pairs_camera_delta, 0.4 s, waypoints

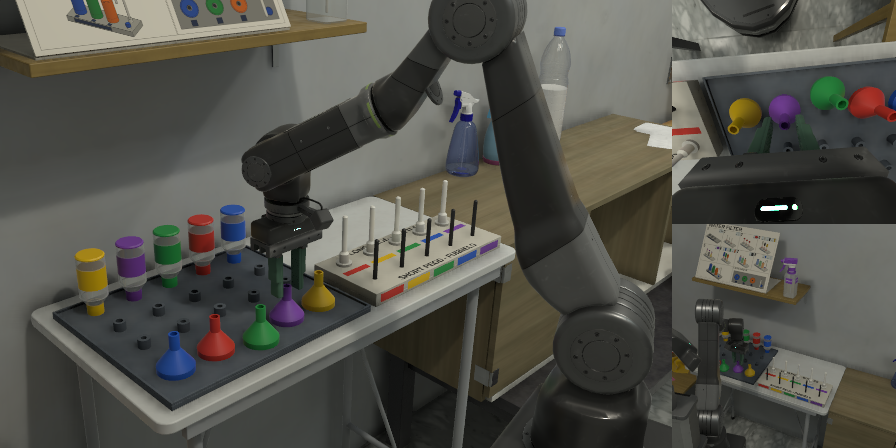R -79 98 1229, -2 92 39, -71 26 -65, 33. Base. Camera 641, 2 -92 -39

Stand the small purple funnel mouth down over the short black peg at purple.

position x=+0 y=+9 z=+3 grip=-19 | base forward=+0 left=+0 turn_left=+0.0
